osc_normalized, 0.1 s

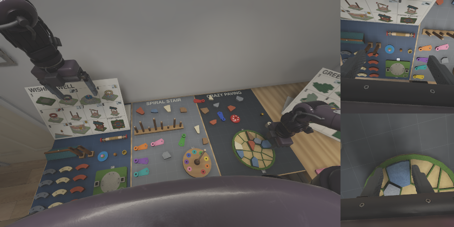R 313 -570 43, -2 -17 -99, -99 14 0, 50. L 497 278 346, 0 0 -100, 0 -100 0, 110. Base. Head -8 56. Camera 126 -12 704, 55 -8 -83, -14 -99 0

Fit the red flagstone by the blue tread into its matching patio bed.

[0.058, 0.081, 0.028, 0.014, -0.002, 0.042, 0.29, 0.000, 0.000, 0.000, 0.000, 0.000, 0.000, -1.00, 0.000, 0.000, 0.000, 0.000, 0.000]
